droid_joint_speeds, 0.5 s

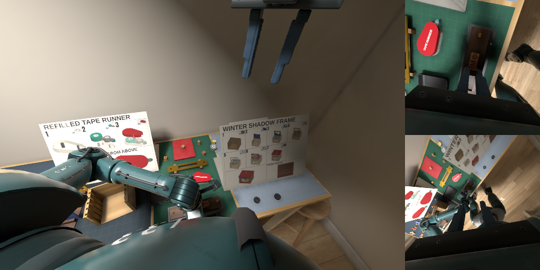R joints 138 14 -94 86 -45 100 -94, 352 -8 536, 1 0 -100, -21 -98 -1, 34. L joints 48 38 -91 131 35 -88 30, 286 90 68, 21 -7 -98, -87 -47 -16, 15. Torso joints 495. Base. Head 15 43. Camera 109 22 609, 70 20 -68, 27 -96 0

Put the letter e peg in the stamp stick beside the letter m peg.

[0.00, 0.00, 0.00, 0.00, 0.00, 0.00, 0.00, 0.69, 0.01, 0.08, 0.13, -0.13, 0.37, 0.22, -0.19, 0.92, 0.000, 0.000, 0.000, 0.000, 0.00, 0.00]
